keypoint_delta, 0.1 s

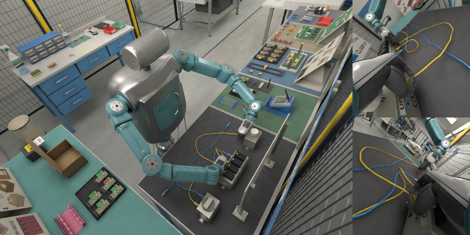R 124 1020 514, 10 98 19, 60 -21 77, 0, tips 18 40 106, 19 54 109, 7 45 64. L 279 1020 704, -3 100 2, 62 1 79, 0, tips 18 -39 106, 19 -54 109, 6 -45 62. Base. Camera 1056, -9 74 66, 99 13 0

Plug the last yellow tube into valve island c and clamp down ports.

R498500502501500501501500501t500504496i501497494m499500503 L498500502500500499500500499t500496495i501503494m500502506
